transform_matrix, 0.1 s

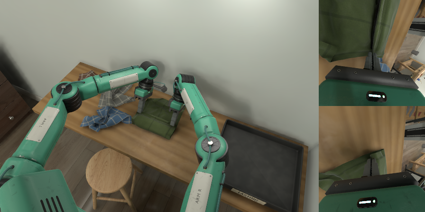R 664 -4 39, -53 -1 -85, -85 -1 53, 2. L 659 174 40, -52 -1 -85, -85 0 52, 3. Base. Camera 133 -191 927, 53 26 -80, 44 -90 0
right matrix: 0.016 -0.850 -0.526 0.664 -1.000 -0.010 -0.013 -0.004 0.006 0.526 -0.850 0.039; gripper: 0.002
left matrix: 0.005 -0.853 -0.523 0.659 -1.000 0.001 -0.011 0.174 0.010 0.523 -0.853 0.040; gripper: 0.003
base: 0.000 0.000 0.000

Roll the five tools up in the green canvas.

right matrix: 0.016 -0.850 -0.527 0.663 -1.000 -0.010 -0.014 -0.005 0.006 0.527 -0.850 0.039; gripper: 0.003
left matrix: 0.005 -0.852 -0.523 0.659 -1.000 0.001 -0.011 0.174 0.010 0.523 -0.852 0.040
